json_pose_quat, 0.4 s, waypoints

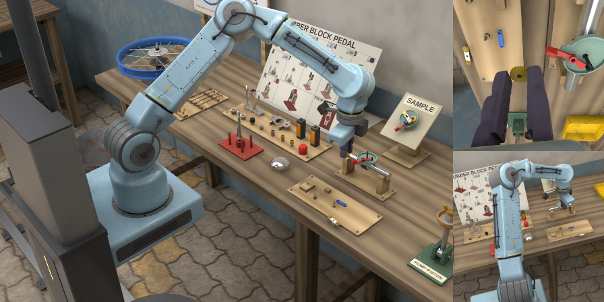R 505 -325 945, -2 0 -100, 98 21 -2, 17. Camera -431 -1065 1768, 49 66 -57, 77 -63 -7
{"arm": {"position": [0.505, -0.325, 0.945], "rotation": [0.006, -0.629, -0.777, 0.008], "gripper": 0.017}}

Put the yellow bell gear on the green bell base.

{"arm": {"position": [0.581, -0.348, 0.938], "rotation": [0.012, -0.607, -0.794, 0.010], "gripper": 0.014}}
